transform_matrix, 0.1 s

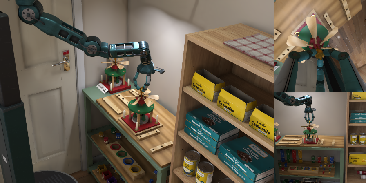R 529 -341 256, -25 -5 -97, -95 -18 25, 23, tips 0 -21 152, 16 9 152, -17 10 152. Base. Camera -627 -1562 1193, 59 64 -50, 75 -66 4
matrix: 0.188 -0.950 -0.249 0.529 -0.982 -0.182 -0.049 -0.341 0.001 0.254 -0.967 0.256; gripper: 0.023; thumb: 0.000 -0.021 0.152; index: 0.016 0.009 0.152; middle: -0.017 0.010 0.152
base: 0.000 0.000 0.000

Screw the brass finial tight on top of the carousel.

matrix: -0.244 -0.938 -0.247 0.529 -0.970 0.237 0.061 -0.342 0.001 0.254 -0.967 0.256; gripper: 0.008; thumb: 0.000 -0.015 0.149; index: 0.006 0.003 0.147; middle: -0.006 0.004 0.147
